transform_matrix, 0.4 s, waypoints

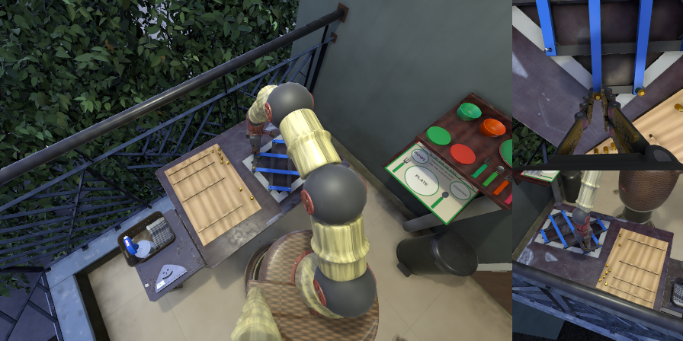R 629 261 684, 0 0 -100, -100 0 0, 14. Base. Camera 41 202 1682, 42 4 -90, 10 -99 0
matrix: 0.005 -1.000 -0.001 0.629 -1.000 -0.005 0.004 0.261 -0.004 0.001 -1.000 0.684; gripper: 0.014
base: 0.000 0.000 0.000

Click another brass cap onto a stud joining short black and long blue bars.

matrix: 0.005 -1.000 0.000 0.628 -1.000 -0.005 0.004 0.261 -0.004 0.000 -1.000 0.679; gripper: 0.000
